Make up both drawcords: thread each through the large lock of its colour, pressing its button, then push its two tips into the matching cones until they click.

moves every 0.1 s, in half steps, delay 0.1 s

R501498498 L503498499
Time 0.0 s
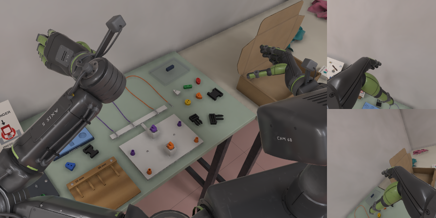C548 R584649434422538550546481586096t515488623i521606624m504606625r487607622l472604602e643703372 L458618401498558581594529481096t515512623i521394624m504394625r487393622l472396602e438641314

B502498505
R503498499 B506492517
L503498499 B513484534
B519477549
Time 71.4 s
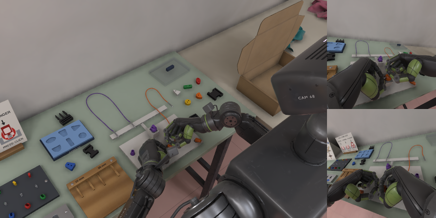C548 R524715402446560441437518576000t518540606i521551608m506545563r490543556l478542551e630717390 L520719400557564551563506423000t518463607i519448608m507455565r490458558l478459553e478693287

Ri499499499m500499502r500500501l501499501 Lt500504500i500496500
Rm500499503r500499503l501499502 Lt500507500i499491500m500500501r500500501l500500501
Rt500503499i500497498m500499504l501499503 Lt500505500i499491500m500501505r500501504l501502503
Rt500506498i500494497m500500502 Lm500501507l501502505
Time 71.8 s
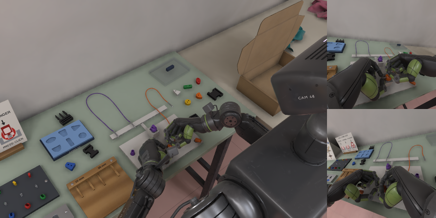C548 R524715402446560441437518576000t518540605i520551607m506545564r490542557l479541552e630717390 L520719400557564551563506423003t518467607i519443608m507455564r490458557l478459552e478693287

Rt500506497i501494496m500500499r499501499l500500499 Lm499501507
Rt500507497i501493496r499501498l500501498 Lt500500499r500500502l500500503
Rm500501497 Lm500500503r500500502l500500503
Rt500506497r500500498l500501499 L500496500499500502500r500500502l500500502
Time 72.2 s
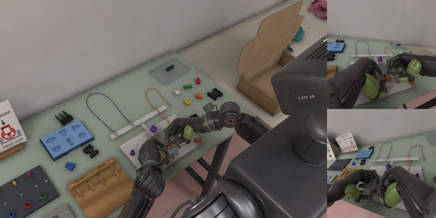C548 R524715402446560441437518576000t518541605i521550607m506544565r490543558l478541552e630717390 L520719400557564551563506423008t518469607i518437608m506457573r490459562l479461557e478693287

L501494498494500508500i500501499r500500502l500500502
L501496498488498517500r500500502
L500496500483498523500
Rr500501500 L500494500483498525500r500501501
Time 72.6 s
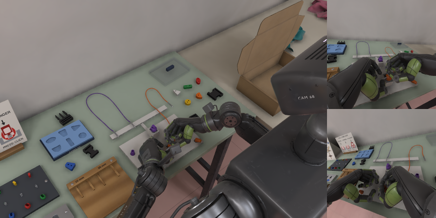C548 R524715402446560441437518576000t518541605i520551607m506545563r490542556l478542551e630717390 L520718400552570549564506423007t518469606i518437608m507457574r490459564l478461559e477693289

L500496500480496526500r500501501
L500494500480496526500
L501496498482498527500e497502553
L501496498481498529500
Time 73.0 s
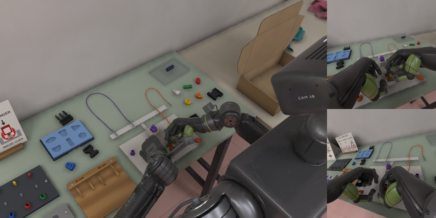C548 R524715402446560441437518576000t518541605i520551607m506545563r490543556l478542551e630717390 L519718399536585538564508423007t518469606i518437608m507457574r490460566l478461560e477694298

L500496500479498528500
L500496500480498526500
L501496498483496523500
L501496498485498520500
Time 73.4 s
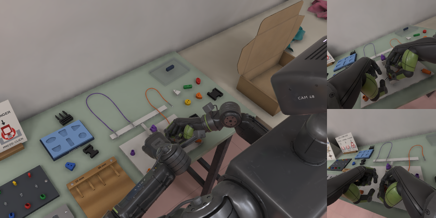C548 R524715402446560441437518576000t518541605i520551607m506545563r490543556l478542551e630717391 L518718399516595526563510423007t518469606i518437608m507457574r490460566l478461560e478695311

L501498498488498517500
L500500500493498510500
L502498501496500505500
hold
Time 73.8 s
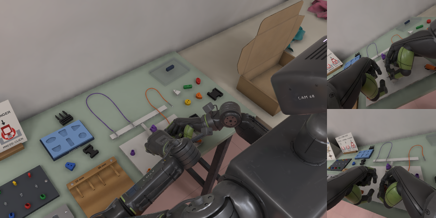C548 R524715402446560441437518576000t518541605i520551607m506545563r490543556l478542551e630717391 L517718398504598518563511423007t518469606i518437608m507457574r490460566l478461560e479695318

L501500498500500500500
L500500500
L500500500503500497500
L502498501508498492500
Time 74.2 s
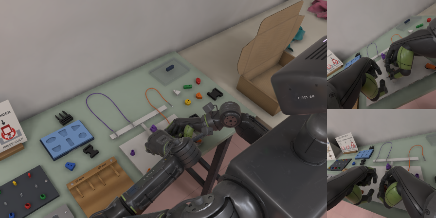C548 R524715402446560441437518576000t518541605i520551607m506545563r490543556l478542551e630717391 L518718398504598517563511423007t518469606i518437608m507457574r490460566l478461560e479695318

L503500499513498484500
L503500499518496477500
L503500499521494476500e494500447
L503500499522496475500
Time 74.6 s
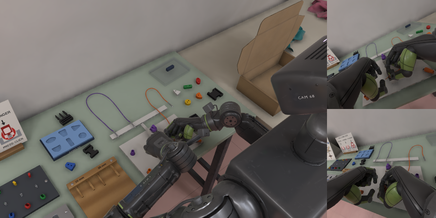C548 R524715402446560441437518576000t518541605i520551607m506545563r490543556l478542551e630717391 L518718398514596526566511425007t518469606i518437608m507457574r490460566l478461560e479696312

L503502499522496475500
L503504499522494475500
L504502502523494473500
L504504502523496473500
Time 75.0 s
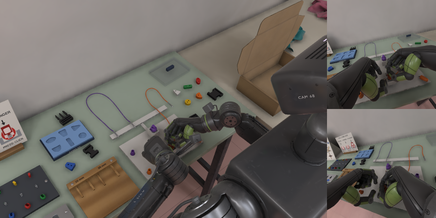C548 R524715402446560441437518576000t518541605i520551607m506545563r490543556l478542551e630717390 L519718399530586542570510430007t518469606i518437608m507457574r490460566l478461560e479696300

L504504502522496475500
L504502502520496478500
L506502502517496481500e512504472
L505504504510496487500
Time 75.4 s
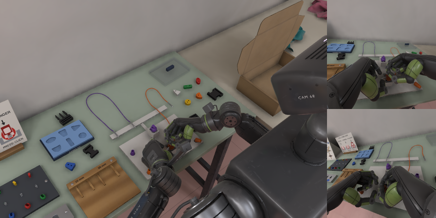C548 R524715402446560441437518576000t518541605i520551607m506545563r490543556l478542551e630717390 L521719400545569557575507434007t518469606i518437608m507457574r490460566l478461560e483697289

L507504505505498493500
L505502504
hold
hold
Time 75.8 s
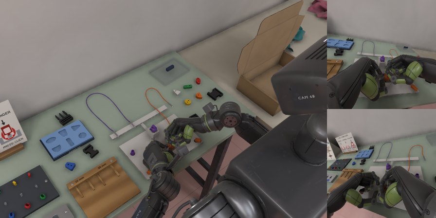C548 R524715402446560441437518576000t518541605i520551607m506545563r490543556l478542551e630717390 L522719401547565560576506435007t518469606i518437608m507457574r490460566l478461560e484698288

Lt500498500i500502500
Lt500495500i500505500
hold
Li501505500
Lt500498500i501505500
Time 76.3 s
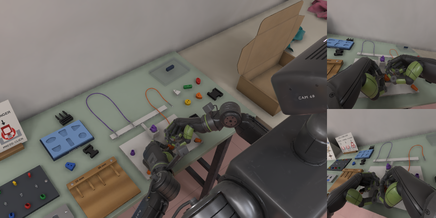C548 R524715402446560441437518576000t518541605i520551607m506545563r490543556l478542551e630717390 L522719401547565560576506435001t518465606i518442608m507457574r490460566l478461560e484698288

Li501505500
Lt500503500i500505500
Lt500500499i500502499
Lt500501500i500501500
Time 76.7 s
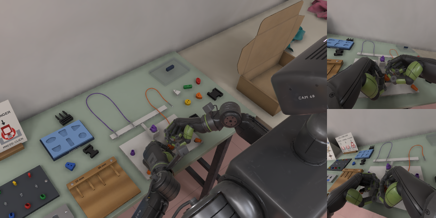C548 R524715402446560441437518576000t518541605i520551607m506545563r490543556l478542551e630717390 L522719401547565560576506435000t518464606i519447608m507457574r490460566l478461560e484698288

Lt500496501i500501500
Lt500496501
Lt500495500
Lt500495500
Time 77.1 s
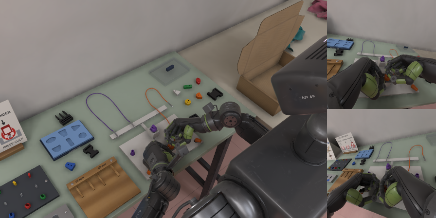C548 R524715402446560441437518576000t518541605i520551607m506545563r490543556l478542551e630717390 L522719401547565560576506435000t518461607i519448608m507457574r490460566l478461560e484698288

Lt500499499i500502499
Lt501498498i501503498m500500498r500500498l501500498
Lm500500497r500500497l501500497
Lt500498499m500500497r500500497
Li500503499m500500497r500499498l500500498
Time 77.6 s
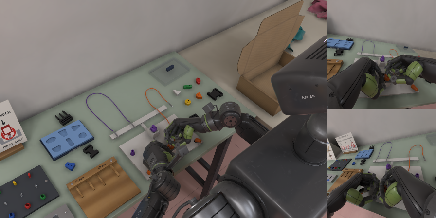C548 R524715402446560441437518576000t518541605i520551607m506545563r490543556l478542551e630717390 L522719401547565560576506435000t518460606i520449607m507457572r490460563l479461557e484698288

Lm500500497r500499498l500499498
hold
Lt500499499i500500499m499500500
Lt500504500i499495500m500500502r500500502l500500502
Lt500507501i499490500m500500505r500499503
Lt500508501i499490500m500500505r500499503
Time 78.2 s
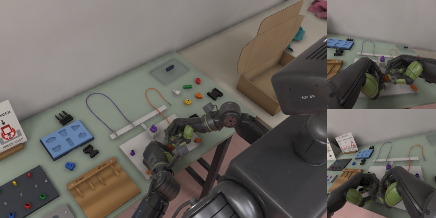C548 R524715402446560441437518576000t518541605i520551607m506545563r490543556l478542551e630717390 L522719401547565560576506435000t517464606i519444608m507457571r490459563l478460557e484698288

Lt500505500m500500502r500500502l500500502
Lm500500501
Lr500501501
L500498500l500501501
L498496499r500501501
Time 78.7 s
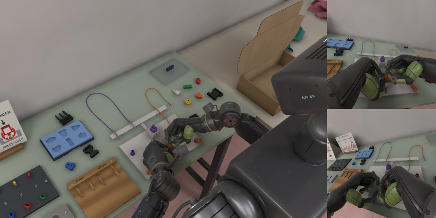C548 R524715402446560441437518576000t518541605i520551607m506545563r490543556l478542551e630717390 L522719401547565560576506435007t517469606i518438608m506457574r490459565l478460559e484698288

L496494498
L490492493500510500500l501500500
L481490489500524500500
L481490489500526500500
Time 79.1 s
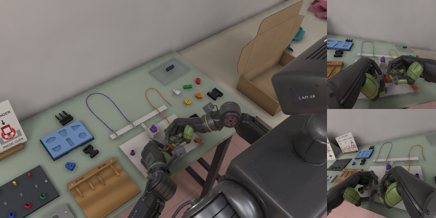C548 R524715402446560441437518576000t518541605i520551607m506545563r490543556l478542551e630717390 L519718399552565556570506429007t517469606i518438608m506457574r490460566l479461559e478693286

L486492492500518500500
L493494497500510500500
hold
hold
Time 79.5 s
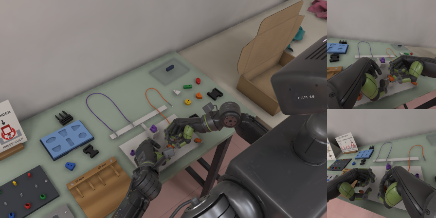C548 R524715402446560441437518576000t518541605i520551607m506545563r490543556l478542551e630717390 L517717398557564551563506423007t517469606i518438608m506457574r490460566l479461559e474687285

L504500502494498508500
L506500502488496517500
L507498505484496521500
L508498506480494526500
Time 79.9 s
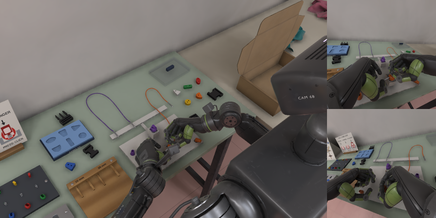C548 R524715402446560441437518576000t518541605i520551607m506545563r490543556l478542551e630717390 L518717398549574547564506424007t517469606i518438608m506457574r490460566l479461559e473688290

L508498506479494528500e500514561
L508500506479494528500e502512566
L508500506477494527500
L508500506477494527500
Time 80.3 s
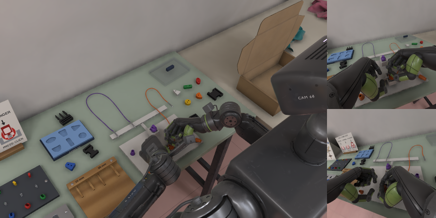C548 R524715402446560441437518576000t518541605i520551607m506545563r490543556l478542551e630717390 L518718399529589536566508426007t517469606i518438608m506457574r490460566l479461559e474691304

L507502505479494528500
L508502506479494528500
L508504506480494526500
L508504506482494521500
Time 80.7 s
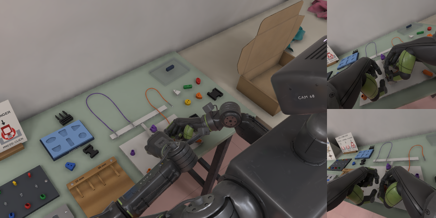C548 R524715402446560441437518576000t518541605i520551607m506545563r490543556l478542551e630717390 L519719400509597522567510427007t517469606i518438608m506457574r490460566l479461559e479694319

L508506506490496513500
L507508505
L504506502499500502500
hold
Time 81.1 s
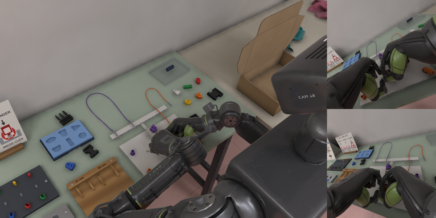C548 R524715402446560441437518576000t518541605i520551607m506545563r490543556l478542551e630717390 L520720401503598518568511428007t517469606i518438608m506457574r490460566l479461559e481695324

hold
hold
Lt500496500i500505500
hold
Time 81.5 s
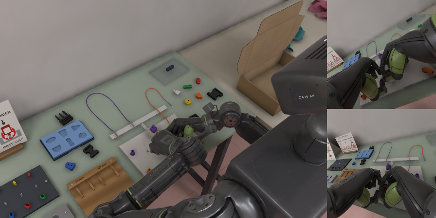C548 R524715402446560441437518576000t518541605i520551607m506545563r490543556l478542551e630717390 L520720400502598517568511427005t517468606i518439608m506457574r490460566l479461559e481695324

Lt500496500i500505500
Li500505500
Li500505500
Lt500503501i500505500
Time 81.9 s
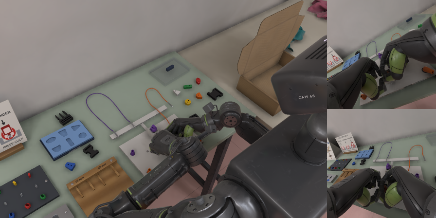C548 R524715402446560441437518576000t518541605i520551607m506545563r490543556l478542551e630717390 L520720400502598517568511427000t517464606i519445608m507457574r490460566l479461559e481695324

Lt500501500i500501499
Lt501497499i501503498m500500499r500500499l500500499
Lt501494498i501505497m500500497r500500497l500500497
Lt501493497i501506497
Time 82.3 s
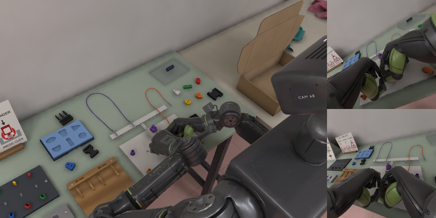C548 R524715402446560441437518576000t518541605i520551607m506545563r490543556l478542551e630717390 L520721401502598517568511428000t518464606i519447607m507457573r490460565l479461559e481695324

Lm500500497r500500497l501500497
Li501507497m500500497r500500497
Lm500500497l501499498
Lm500500497r500500497l500500498
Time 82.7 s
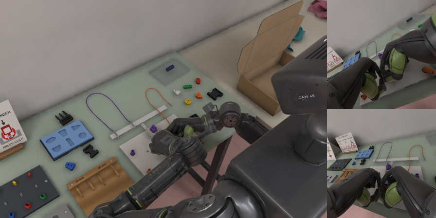C548 R524715402446560441437518576000t518541605i520551607m506545563r490543556l478542551e630717390 L520720401502598517568511428000t517464606i519448608m507456569r491460561l479460555e481695324

hold
Lt501493496m500500497r500500497l500500498
hold
Lm500500497r499499498l500499498
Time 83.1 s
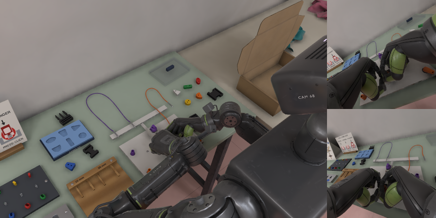C548 R524715402446560441437518576000t518541605i520551607m506545563r490543556l478542551e630717390 L520720401502598517568511428000t517464606i519448608m507456566r491460558l479460553e481695324

hold
hold
L499500497m500499499r500498499l500499499
L497500497
L493500495500506500500
